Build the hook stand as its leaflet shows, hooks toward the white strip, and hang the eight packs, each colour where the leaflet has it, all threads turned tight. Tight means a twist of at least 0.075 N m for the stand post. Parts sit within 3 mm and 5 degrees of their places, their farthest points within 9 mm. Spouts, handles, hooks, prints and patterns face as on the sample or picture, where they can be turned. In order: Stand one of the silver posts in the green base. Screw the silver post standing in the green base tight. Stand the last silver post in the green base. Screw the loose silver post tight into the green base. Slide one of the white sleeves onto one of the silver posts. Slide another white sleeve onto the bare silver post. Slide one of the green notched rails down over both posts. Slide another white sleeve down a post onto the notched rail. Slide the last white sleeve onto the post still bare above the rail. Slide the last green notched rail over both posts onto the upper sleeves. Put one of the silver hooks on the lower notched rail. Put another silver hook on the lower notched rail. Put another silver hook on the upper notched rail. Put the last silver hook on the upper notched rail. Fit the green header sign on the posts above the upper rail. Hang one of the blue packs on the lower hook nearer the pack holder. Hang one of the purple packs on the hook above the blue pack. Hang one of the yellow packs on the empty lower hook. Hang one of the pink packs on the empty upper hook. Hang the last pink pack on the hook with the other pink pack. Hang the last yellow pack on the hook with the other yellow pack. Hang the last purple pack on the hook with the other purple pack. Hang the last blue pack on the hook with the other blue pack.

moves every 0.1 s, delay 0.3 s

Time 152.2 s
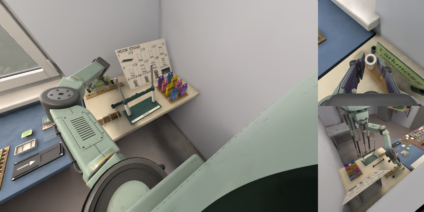C551 R374628403435575512519500598033e421566306

hold
hold
hold
R500500500500500500496
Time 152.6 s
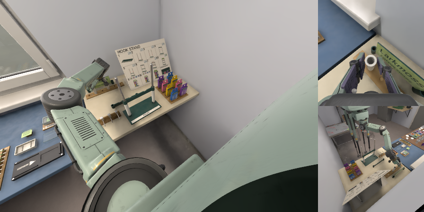C551 R373629403434574513519500598032e421567306

hold
hold
R500489500
R501478500500501500500
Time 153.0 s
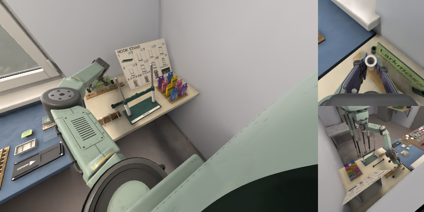C551 R373629403434574513519500598020e421567306

R505466497500506500500
R510462493500513500500e483476473
R517460487500517500500
R524462483500518500500
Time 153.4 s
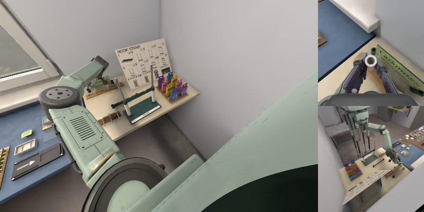C551 R373624403434574513519500598019e421564306

R528463479500519500500
R530465477499520499500e484479455
R529467477499520499500e484491457
R530467477500520500500e486494458
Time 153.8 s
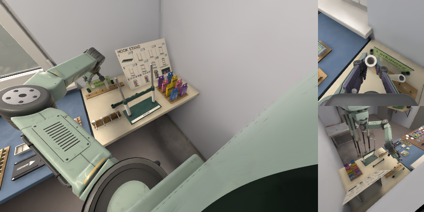C551 R380608398438574527540500592019e413553292

R530467477500519500500e487501461
R531466476500519500500e490501463
R530467476499520499500e493498464
R530467477499520499500
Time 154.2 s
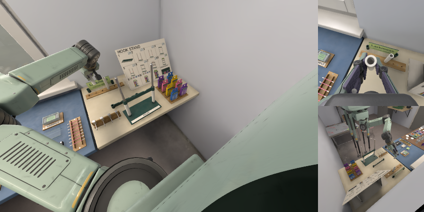C551 R393594388448574544565500576019e407546273

R531467477500519499500
R532467476500519500500
R533468476500520500500
R534468476500520499500
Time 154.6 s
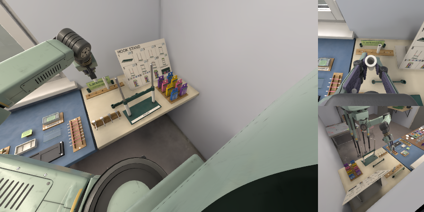C551 R406579378463574556584500555019e404545258

R535469477499520499500
R536470477499520500500
R538472476500520500500
R538474476500520499500
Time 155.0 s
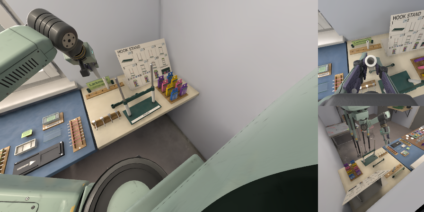C551 R420566368480574564596500530019e403544246

R539477477499519499500
R539482478499518499500
R533490483500515499500
R525497488500512499500
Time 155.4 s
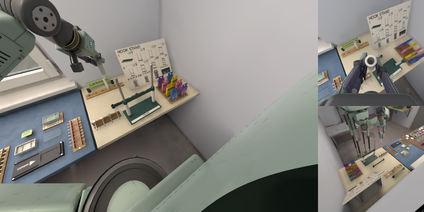C551 R435554358498574567600501502019e403545241

R514503494
R505506498
R501504500500501500500
hold
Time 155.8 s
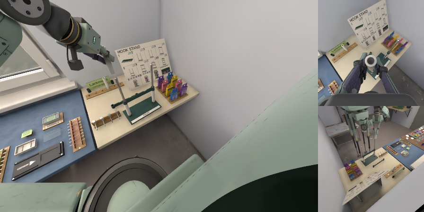C551 R449549350513574566598500480019e402548242

R500500500
hold
hold
R499506500
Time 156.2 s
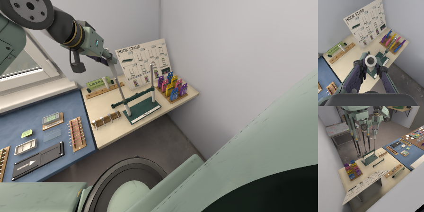C551 R450550350515574565597500478019e402549242

R499511500
R499512500
R499511500
R500514500
R500519500
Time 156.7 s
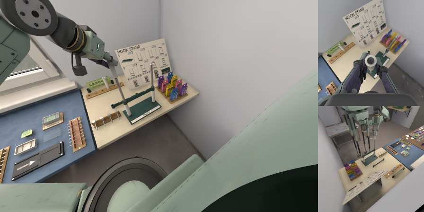C551 R450553350515574565597500478019e401550241

R500531500
R500542500
R500550500
R500551500
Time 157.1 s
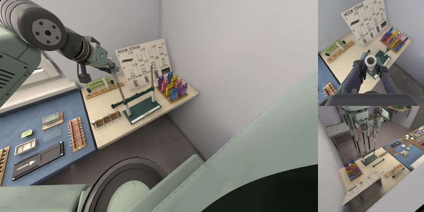C551 R450561350515574565598500478019e400554240

R500545500
R500537500
R500527499
R500517499
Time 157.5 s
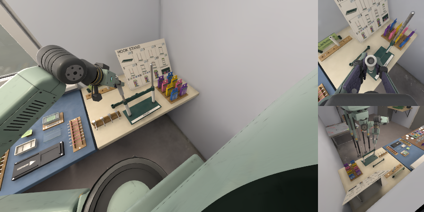C551 R450581350515574565597500478019e399565237

R500509500
R500503500
hold
hold
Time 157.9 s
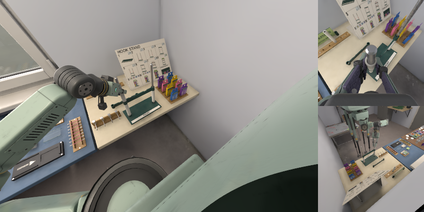C551 R450592350515574565597500478019e398572234

R500500500
hold
hold
hold
R500500500500500500514
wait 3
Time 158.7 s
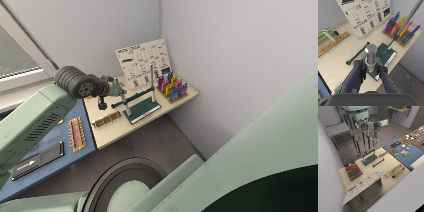C551 R450592350515574565597500478019e398572234

hold
hold
hold
hold
